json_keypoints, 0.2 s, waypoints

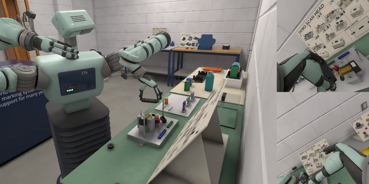R 400 -76 399, 3 95 -30, 98 -8 -16, 81, tips 13 -10 103, 18 89 104, 3 90 105. L 439 225 152, 0 0 -100, -76 -65 0, 68, tips 13 0 105, 18 -80 106, 4 -80 105. Base. Camera 1022 -229 469, -78 52 -36, 56 83 -2
{"right": {"points": [396.7, -190.6, 434.7, 350.6, -72.2, 406.6, 449.7, -80.2, 390.8], "thumb": [12.6, -10.3, 103.3], "index": [17.8, 89.0, 104.3], "middle": [3.4, 89.6, 105.3]}, "left": {"points": [438.9, 225.0, 272.0, 405.4, 196.4, 152.1, 471.9, 253.4, 151.9], "thumb": [13.1, 0.3, 104.5], "index": [17.9, -79.6, 105.6], "middle": [3.7, -80.1, 105.2]}, "base": [0.0, 0.0, 0.000]}

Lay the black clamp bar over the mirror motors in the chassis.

{"right": {"points": [396.9, -190.5, 434.7, 350.8, -72.1, 406.6, 449.8, -80.1, 390.8]}, "left": {"points": [447.6, 207.2, 266.0, 417.5, 187.1, 145.9, 478.7, 227.0, 146.1], "thumb": [13.6, -11.9, 105.2], "index": [17.8, -72.5, 106.4], "middle": [3.7, -76.4, 105.0]}}
